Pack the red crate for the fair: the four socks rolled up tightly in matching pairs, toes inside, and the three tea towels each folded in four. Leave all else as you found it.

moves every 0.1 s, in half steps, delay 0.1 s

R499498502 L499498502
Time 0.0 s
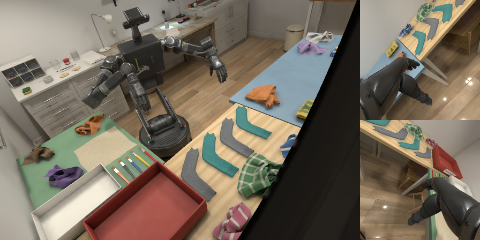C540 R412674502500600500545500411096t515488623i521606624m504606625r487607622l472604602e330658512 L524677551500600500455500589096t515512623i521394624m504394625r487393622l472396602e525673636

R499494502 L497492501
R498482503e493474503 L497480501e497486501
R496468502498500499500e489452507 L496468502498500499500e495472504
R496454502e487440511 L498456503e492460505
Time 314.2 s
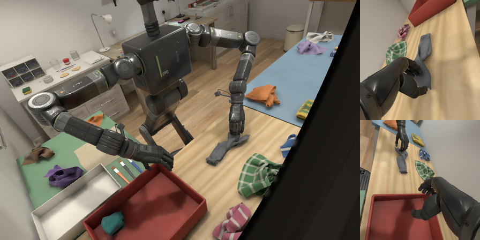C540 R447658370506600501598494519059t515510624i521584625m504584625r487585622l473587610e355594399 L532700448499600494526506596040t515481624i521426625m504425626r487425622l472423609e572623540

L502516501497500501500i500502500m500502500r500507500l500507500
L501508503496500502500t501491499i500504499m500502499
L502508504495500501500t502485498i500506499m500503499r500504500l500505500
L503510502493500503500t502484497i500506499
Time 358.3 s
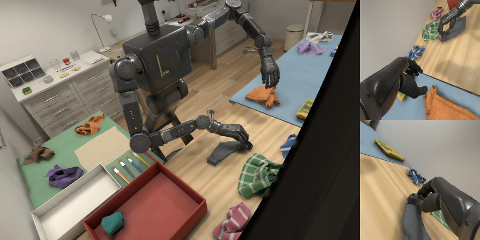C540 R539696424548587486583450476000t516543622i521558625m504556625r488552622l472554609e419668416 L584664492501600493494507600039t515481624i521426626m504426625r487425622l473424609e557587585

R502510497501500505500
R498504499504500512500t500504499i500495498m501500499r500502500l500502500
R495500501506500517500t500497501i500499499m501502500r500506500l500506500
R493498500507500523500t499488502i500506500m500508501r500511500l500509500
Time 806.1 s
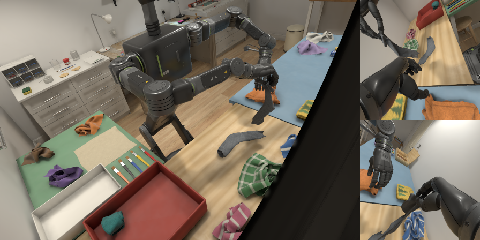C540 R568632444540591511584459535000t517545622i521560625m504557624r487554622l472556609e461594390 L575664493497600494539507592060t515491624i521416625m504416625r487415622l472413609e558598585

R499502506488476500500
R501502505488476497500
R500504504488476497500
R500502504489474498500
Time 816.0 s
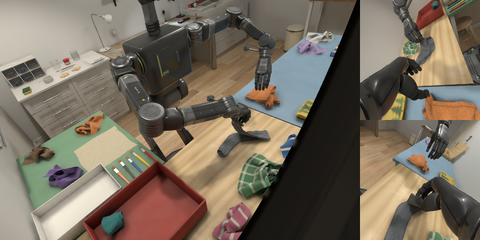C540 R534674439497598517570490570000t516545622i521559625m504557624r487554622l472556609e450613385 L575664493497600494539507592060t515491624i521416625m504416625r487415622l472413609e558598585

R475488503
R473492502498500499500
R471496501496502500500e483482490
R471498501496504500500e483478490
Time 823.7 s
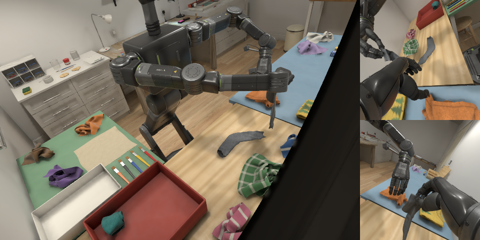C540 R580640453505587548563460567000t517545622i521559625m504557624r487554622l472556609e490604428 L575664493497600494539507592060t515491624i521416625m504416625r487415622l472413609e558598585

hold
hold
hold
hold
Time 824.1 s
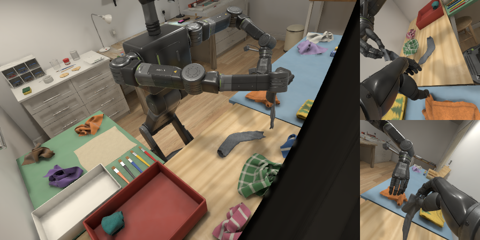C540 R580640453505587548563460567000t517545622i521559625m504557624r487554622l472556609e490604428 L575664493497600494539507592060t515491624i521416625m504416625r487415622l472413609e558598585

hold
hold
hold
R493504500
R490510501
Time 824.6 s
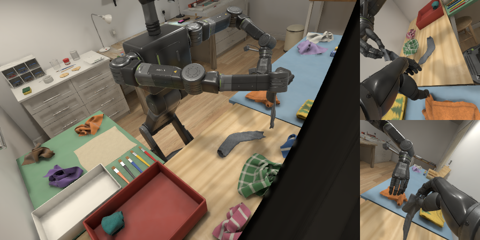C540 R580641453505587548563460567000t517545622i521559625m504557624r487554622l472556609e490604428 L575664493497600494539507592060t515491624i521416625m504416625r487415622l472413609e558598585

R487516502
R486518501
R481520500
R478518501e479518464
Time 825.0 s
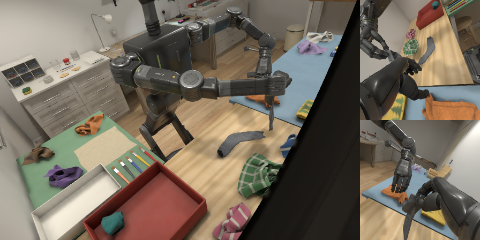C540 R578645453505588548563460567000t517545622i521559625m504557624r487554622l472556609e487608423 L575664493497600494539507592060t515491624i521416625m504416625r487415622l472413609e558598585

R474516501
R472512500498500499500
R468508499497500501500
R466508498497500501500
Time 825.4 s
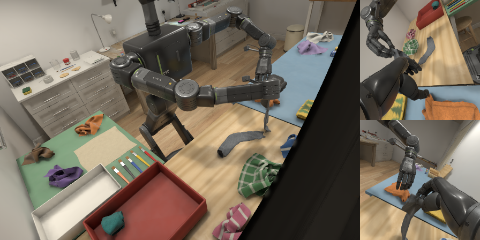C540 R573648453505588547563460567000t517545622i521559625m504557624r487554622l472556609e482612414 L575664493497600494539507592060t515491624i521416625m504416625r487415622l472413609e558598585

R466508498497500501500
R466506498
R466506498497500501500
R466510498497502501500
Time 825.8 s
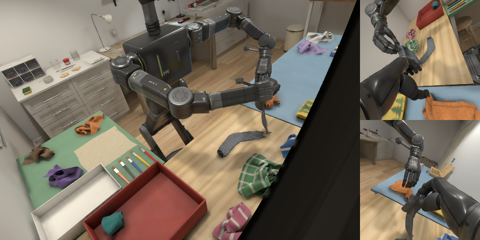C540 R567650453505589546563462568000t517545622i521559625m504557624r487554622l472556609e475615406 L575664493497600493539507592060t515491624i521416625m504416625r487415622l472413609e558598585

R468510499497502501500
R469508498495502501500e478494475
R471508499e478490478
R471508499496502500500e478494478
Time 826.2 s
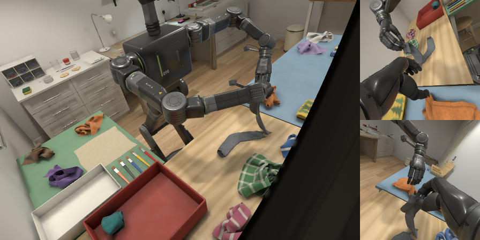C540 R560653452504591542564465568000t517545622i521559625m504557624r487554622l472556609e470615400 L575664493497600494539507592060t515491624i521416625m504416625r487415622l472413609e558598585

R469510498496502500500
R469510498495502501500
R472510497
R473508498497502501500
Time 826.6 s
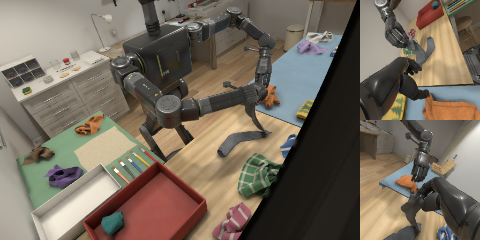C540 R555656452505592539566468568000t517545622i521559625m504557624r487554622l472556609e464615395 L575664493497600494539507592060t515491624i521416625m504416625r487415622l472413609e558598585

R479506499497500501500
R485504498497500501500
hold
hold
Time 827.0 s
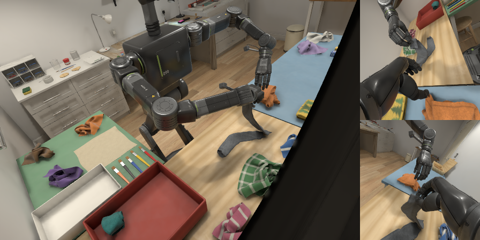C540 R551657451504593537566469568000t517545622i521559625m504557624r487554622l472556609e461614392 L575664493497600493539507592060t515491624i521416625m504416625r487415622l472413609e558598585

hold
hold
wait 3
R496498500
R493498500498500499500
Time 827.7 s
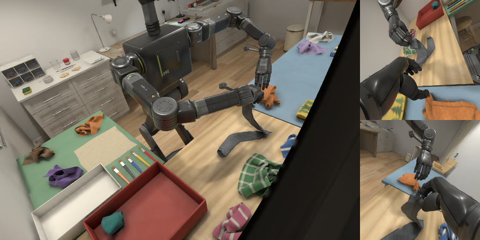C540 R551657451504593538566469568000t517545622i521559625m504557624r487554622l472556609e461614392 L575664493497600494539507592060t515491624i521416625m504416625r487415622l472413609e558598585

R489498498
R487498499
R482498499499500502500
R478498501497500501500
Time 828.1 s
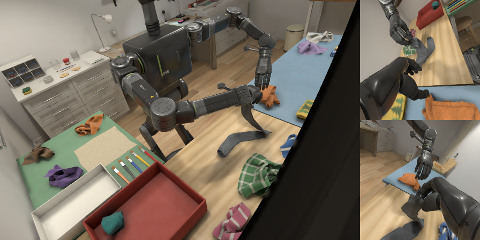C540 R549657451505593537566470569000t517545622i521559625m504557624r487554622l472556609e460614391 L575664493497600494539507592060t515491624i521416625m504416625r487415622l472413609e558598585

R478496501
R478496501497500501500
R478498501
R480498498
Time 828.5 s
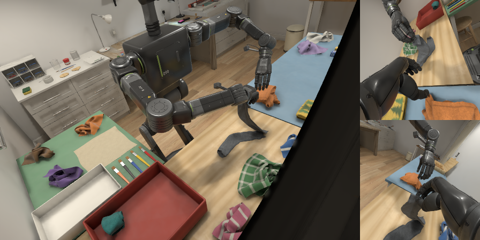C540 R545657451504594535566471569000t516545622i521559625m504557624r487554622l472556609e457613389 L575664493497600494539507592060t515491624i521416625m504416625r487415622l472413609e558598585

R482498499499502502500
R484498500
R488498500498500499500
R493498500
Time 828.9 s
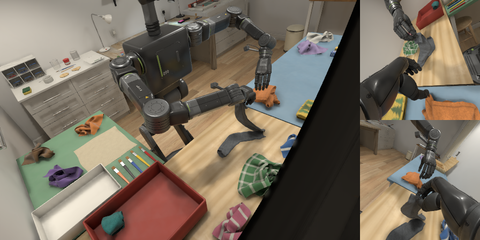C540 R542657451504594534567473569000t516545622i521559625m504557624r487554622l472556609e455612387 L575664493497600494539507592060t515491624i521416625m504416625r487415622l472413609e558598585

hold
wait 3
R492504493499500502500
R487510487496500502500e493494496
R484518481495500501500e488494493
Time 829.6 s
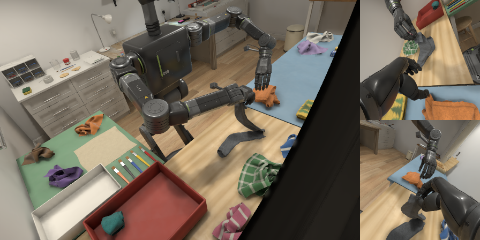C540 R541658451503594533567473569000t516545622i521559625m504557624r487554622l472556609e454612387 L575664493497600494539507592060t515491624i521416625m504416625r487415622l472413609e558598585

R479524476492500502500e486494492
R476530474491502504500
R474530473489502503500
R473530472490500501500
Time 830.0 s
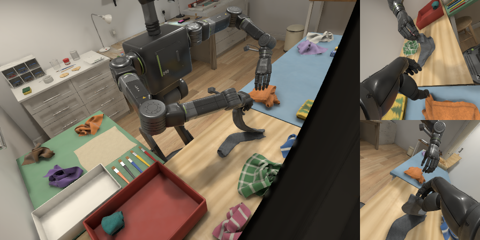C540 R538663446502596528568478570000t516545622i521559625m504557624r487554622l472556609e451611385 L575664493497600494539507592060t515491624i521416625m504416625r487415622l472413609e558598585

R474532470489500503500
R475532471491500504500
R475532471488502504500
R474534473485500505500e494486494
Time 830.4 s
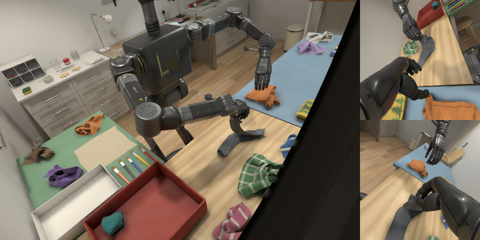C540 R533670439500598521568485571000t516545622i521559625m504557624r487554622l472556609e447611383 L575664493497600494539507592060t515491624i521416625m504416625r487415622l472413609e558598585

R475532476484500507500
R476534474483500509500
R475534476483500509500
R475534476484500507500
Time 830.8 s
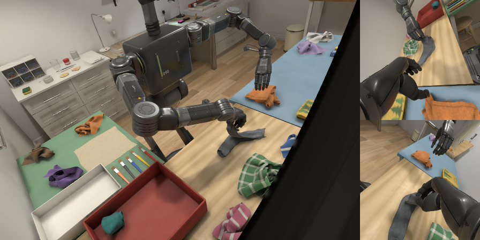C540 R527678434495599510569496572000t516545622i521559625m504557624r487554622l472556609e446609382 L575664493497600494539507592060t515491624i521416625m504416625r487415622l472413609e558598585

R478534475483500506500
R478534475481500508500
R475534476482498510500
R475534476482498510500e516484505
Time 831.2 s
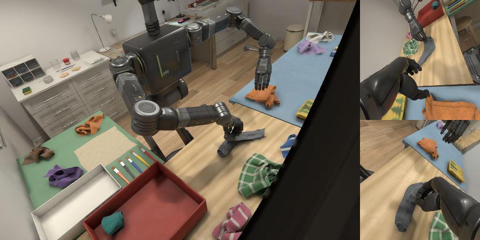C540 R523686428490599497569509572000t516545622i521559625m504557624r487554622l472556609e446607382 L575664493497600494539507592060t515491624i521416625m504416625r487415622l472413609e558598585

R478534475480498509500e517484506
R479532476483498509500
R480528479485498510500
R484522484487498506500
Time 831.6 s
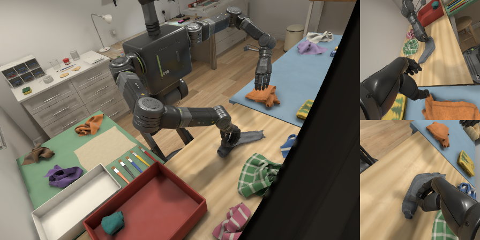C540 R518694422482597484567524571000t516545622i521559625m504557624r487554622l472556609e449605383 L575664493497600494539507592060t515491624i521416625m504416625r487415622l472413609e558598585

R488514488491498504500
R492506493
hold
hold
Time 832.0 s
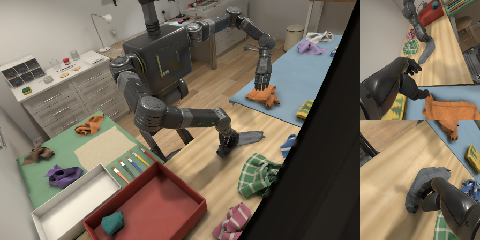C540 R515697419479595477565531570000t516545622i521559625m504557624r487554622l472556609e450605384 L575664493497600494539507592060t515491624i521416625m504416625r487415622l472413609e558598585

R497498501
hold
hold
R497498498502500497500
R495496497505500496500
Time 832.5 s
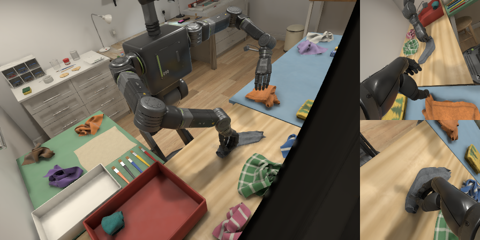C540 R515697419479595477565531570000t516545622i521559625m504557624r487554622l472556609e450605384 L575664493497600494539507592060t515491624i521416625m504416625r487415622l472413609e558598585

R493494496506500494500t500503498i499494498m501500500r500502500l500502500
R493494496507500492500t499495501i500498500m500502501r500505500l500505500
R493494496507500492500t499486502i500505500m500507501r500508499l500510500
R493494496509500493500t499489502i500503500m500504501r500506500l501506500
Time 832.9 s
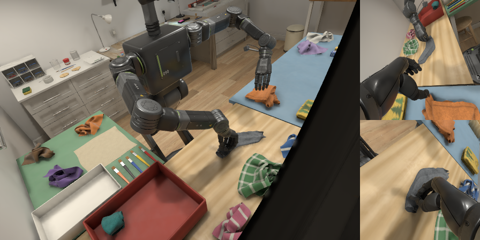C540 R515697418483597481566525571000t516543622i521558625m504557624r487556622l472558609e446606382 L575664493497600494539507592060t515491624i521416625m504416625r487415622l472413609e558598585

R494494494509500493500t499486502i500508501m500508501r500509500l500508500
R494496494507500492500t500496500i500502500m500502500r500503500l500502500
R493496496506500494500t500493500i500507500m500507500r500507500l500507500
R493494496506500494500t500499500i500501500m500501500r500501500l500501500
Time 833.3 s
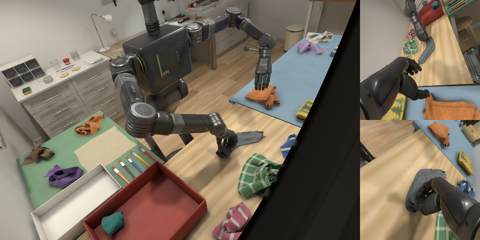C540 R514696418488598487567518572020t515529625i521564626m504565625r487565621l472567609e441608380 L575664493497600493539507592060t515491624i521416625m504416625r487415622l472413609e558598585

R493494496507500492500t500494500i500506500m500506500r500506500l500506500
R493496496507500492500t500498500i500502500m500502500r500502500l500502500
R494496494509500493500t500492500i500507500m500507500r500508500l500508500
R496492495508500495500t500492500i500507500m500507500r500507500l500507500
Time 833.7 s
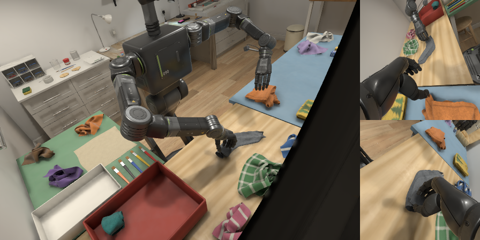C540 R513695417493599491568511572029t515525624i521569625m504569625r487569621l472571609e437610379 L575664493497600493539507592060t515491624i521416625m504416625r487415622l472413609e558598585

R498480499506506494500t500493500
R507466504506510494500e491480495
R515454507506516494500
R523452512506522494500
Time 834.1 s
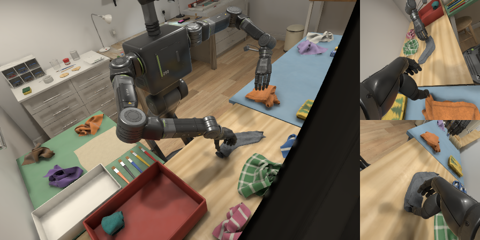C540 R514691417497600496571505570043t515518624i521576625m504576625r487576622l472578609e433609378 L575664493497600494539507592060t515491624i521416625m504416625r487415622l472413609e558598585

R531466514504528493500
R538486518503530495500
R544496524503530495500
R549496527503530495500
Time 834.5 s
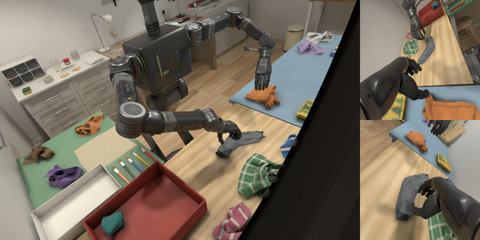C540 R521685420500600500583500556044t515517624i521576625m504576625r487576621l472578609e436604378 L575664493497600494539507592060t515491624i521416625m504416625r487415622l472413609e558598585

R552498529502530497500
R558500532500532496500
R563500535500532496500
R567498536500532496500e553538532
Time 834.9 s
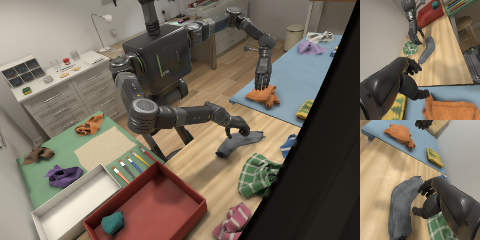C540 R532685427503600501593497536044t515517624i521576625m504576625r487576621l472578609e446606382 L575664493497600494539507592060t515491624i521416625m504416625r487415622l472413609e558598585

R567500536500530496500e553538536
R561500534500526496500e550534537
R550500530502520497500
R536500522502514497500
